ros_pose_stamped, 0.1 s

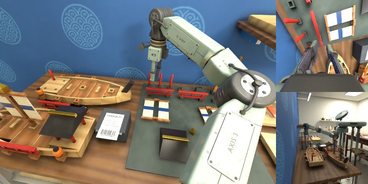R 740 232 147, -3 2 -100, -100 -7 3, 27. Base. Head 29 40. Camera 230 41 498, 67 37 -65, 48 -88 0
pose: {position: {x: 0.7404, y: 0.2324, z: 0.1472}, orientation: {x: 0.732, y: -0.681, z: -0.019, w: 0.002}}
gripper: {position: 0.0272}
base: {forward: 0.0000, left: 0.0000, turn_left: 0.000}
head: {pan: 0.501, tilt: 0.701}

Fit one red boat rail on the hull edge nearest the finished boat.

pose: {position: {x: 0.7548, y: 0.2077, z: 0.1138}, orientation: {x: 0.787, y: -0.617, z: -0.002, w: 0.002}}
base: {forward: 0.0000, left: -0.0001, turn_left: 0.000}
head: {pan: 0.502, tilt: 0.700}
